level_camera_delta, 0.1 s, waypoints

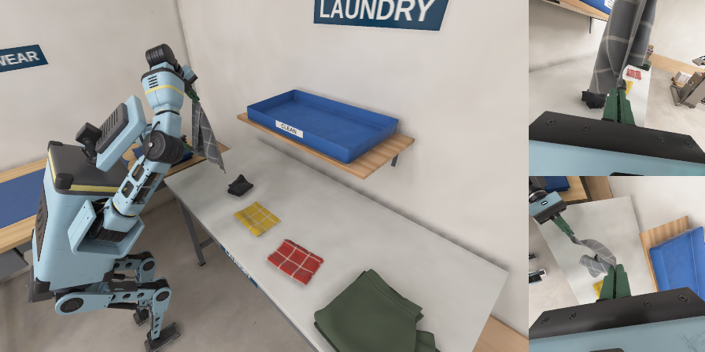R -297 347 1019, 28 85 46, 73 -49 47, 2. L -404 629 1109, 85 16 -50, -51 0 -86, 2. Base. Camera 860, -3 59 80, 100 6 0

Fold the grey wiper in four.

R501497498501500500501 L500505502501499502499 B500500500
